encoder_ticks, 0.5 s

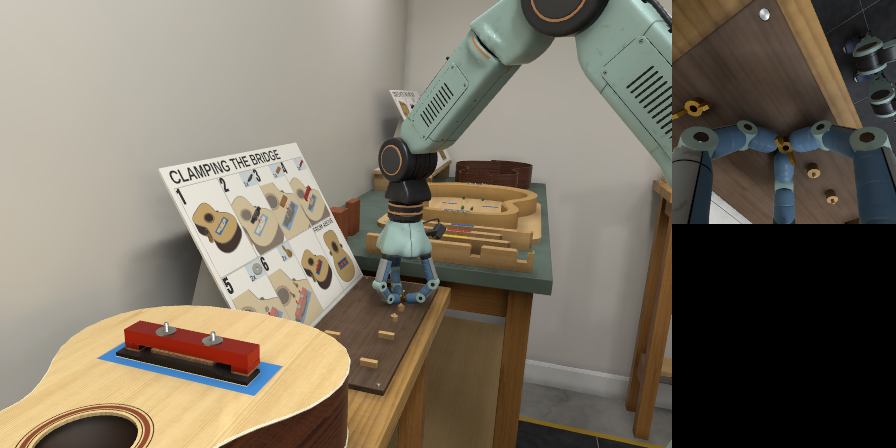R joints 29 25 102 8 44 -153, 412 -233 -2, -1 1 -100, -48 87 1, 12, tips 0 -14 132, 12 7 133, -11 7 133. Torso joints 154. Base. Camera 225 628 354, 33 -91 -24, -94 -35 2
2373,2331,3208,2138,2549,310,12,0,-14,132,12,7,133,-11,7,133,154,0,0,2048

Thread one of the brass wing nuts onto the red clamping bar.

2373,2331,3208,2138,2549,309,0,0,-10,132,7,4,130,-6,4,130,154,0,0,2048
